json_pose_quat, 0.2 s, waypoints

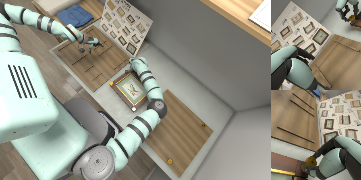R 560 65 72, 0 0 -100, 52 86 0, 10, tips 13 24 104, 13 54 106, 6 37 52. L 449 289 159, 0 0 -100, -98 18 0, 60, tips 13 10 103, 13 -89 104, 5 -36 62. Base. Camera 183 -228 871, 31 18 -93, 68 -73 8
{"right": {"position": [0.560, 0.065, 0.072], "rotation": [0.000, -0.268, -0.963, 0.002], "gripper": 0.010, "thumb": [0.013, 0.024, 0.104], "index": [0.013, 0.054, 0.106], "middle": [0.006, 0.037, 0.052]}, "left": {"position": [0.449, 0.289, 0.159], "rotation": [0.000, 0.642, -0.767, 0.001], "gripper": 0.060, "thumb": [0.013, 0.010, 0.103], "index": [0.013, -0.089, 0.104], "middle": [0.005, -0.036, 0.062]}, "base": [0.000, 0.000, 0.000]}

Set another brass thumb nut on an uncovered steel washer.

{"right": {"position": [0.562, 0.065, 0.069], "gripper": 0.000, "thumb": [0.014, 0.035, 0.101], "index": [0.015, 0.043, 0.103]}, "left": {"rotation": [0.000, 0.642, -0.767, 0.000], "gripper": 0.061, "thumb": [0.014, 0.010, 0.104], "index": [0.013, -0.089, 0.103], "middle": [0.005, -0.036, 0.063]}}
